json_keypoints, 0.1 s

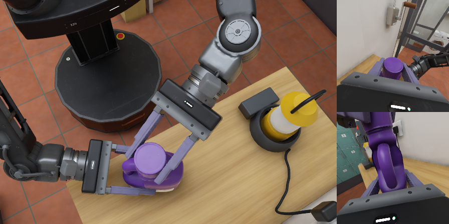R 700 -87 68, 52 81 -26, 84 -54 0, 73. L 706 -92 215, 32 -84 -44, -93 -36 0, 57. Camera 793 -115 687, -30 20 -93, 49 87 3
{"right": {"points": [637.6, -184.7, 99.0, 661.1, -61.9, 68.4, 739.6, -112.4, 68.3]}, "left": {"points": [667.1, 8.4, 267.8, 669.8, -106.0, 215.2, 741.5, -78.7, 215.4]}}

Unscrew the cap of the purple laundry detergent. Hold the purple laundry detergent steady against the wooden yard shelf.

{"right": {"points": [637.6, -183.6, 97.8, 665.2, -63.5, 66.8, 735.3, -108.5, 66.7]}, "left": {"points": [664.2, 6.9, 268.9, 674.4, -105.5, 216.2, 736.2, -80.1, 216.4]}}
